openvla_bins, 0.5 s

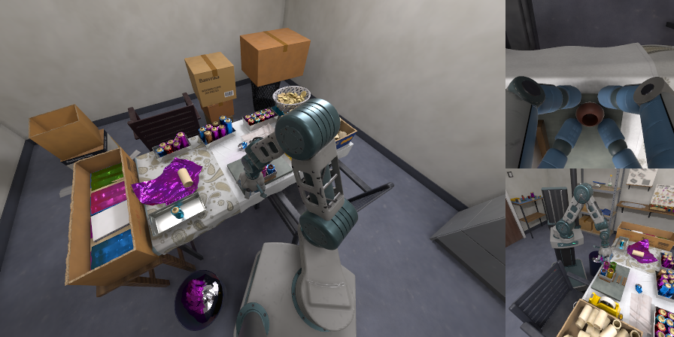R -11 99 830, -6 49 87, -96 -27 8, 32, tips 0 -25 157, 25 0 157, 0 26 157, -25 0 157. Base. Head 19 54. Camera 766, 0 -59 -81

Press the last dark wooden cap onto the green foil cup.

128 128 128 128 128 128 18 128 132 128 123 128 127 128 123 128 132 128 127 128 128 128 128 128
